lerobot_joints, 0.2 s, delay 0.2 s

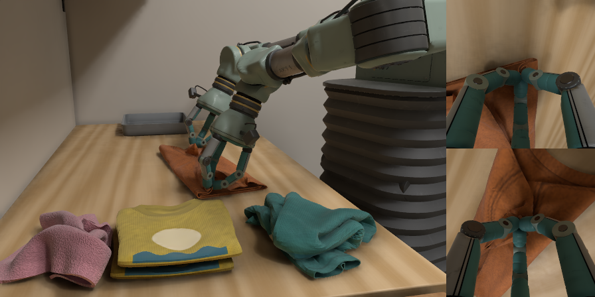R joints 58 64 -67 131 80 -100 -81, 468 -309 39, 47 -4 -88, -88 7 -48, 1, tips 0 -10 144, 7 2 142, -8 3 142. L joints 88 9 -104 97 -146 89 89, 550 -32 25, 43 -3 -90, 85 36 39, 0, tips 0 10 144, 5 -5 142, -6 -3 142. Torso joints 261. Base. Camera 865 677 289, -42 -87 -24, -90 43 0
{"right_j1.pos": 58.1, "right_j2.pos": 64.5, "right_j3.pos": -67.4, "right_j4.pos": 130.9, "right_j5.pos": 79.7, "right_j6.pos": -99.6, "right_j7.pos": -80.9, "right_grip.pos": 1, "right_thumb_x.pos": 0.0, "right_thumb_y.pos": -9.6, "right_thumb_z.pos": 143.5, "right_index_x.pos": 6.8, "right_index_y.pos": 2.2, "right_index_z.pos": 142.0, "right_middle_x.pos": -7.8, "right_middle_y.pos": 3.0, "right_middle_z.pos": 142.2, "left_j1.pos": 88.3, "left_j2.pos": 9.1, "left_j3.pos": -103.8, "left_j4.pos": 96.7, "left_j5.pos": -146.5, "left_j6.pos": 89.3, "left_j7.pos": 89.5, "left_grip.pos": 0, "left_thumb_x.pos": 0.0, "left_thumb_y.pos": 9.8, "left_thumb_z.pos": 143.6, "left_index_x.pos": 4.7, "left_index_y.pos": -4.8, "left_index_z.pos": 141.6, "left_middle_x.pos": -6.0, "left_middle_y.pos": -3.4, "left_middle_z.pos": 141.9, "t1.pos": 261.0, "forward.pos": 0.0, "left.pos": 0.0, "turn_left.pos": 0.0}

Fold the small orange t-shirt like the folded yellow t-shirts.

{"right_j1.pos": 61.4, "right_j2.pos": 63.3, "right_j3.pos": -68.7, "right_j4.pos": 129.2, "right_j5.pos": 89.1, "right_j6.pos": -103.8, "right_j7.pos": -80.3, "right_grip.pos": 19, "right_thumb_x.pos": 0.0, "right_thumb_y.pos": -20.7, "right_thumb_z.pos": 146.7, "right_index_x.pos": 19.6, "right_index_y.pos": 11.9, "right_index_z.pos": 147.0, "right_middle_x.pos": -19.9, "right_middle_y.pos": 11.4, "right_middle_z.pos": 147.2, "left_j1.pos": 88.5, "left_j2.pos": 8.8, "left_j3.pos": -102.4, "left_j4.pos": 94.2, "left_j5.pos": -140.1, "left_j6.pos": 89.9, "left_j7.pos": 84.5, "left_grip.pos": 19, "left_thumb_x.pos": 0.0, "left_thumb_y.pos": 20.4, "left_thumb_z.pos": 147.0, "left_index_x.pos": 19.4, "left_index_y.pos": -10.9, "left_index_z.pos": 147.0, "left_middle_x.pos": -19.1, "left_middle_y.pos": -11.4, "left_middle_z.pos": 147.2, "t1.pos": 261.0, "forward.pos": 0.0, "left.pos": 0.0, "turn_left.pos": 0.0}
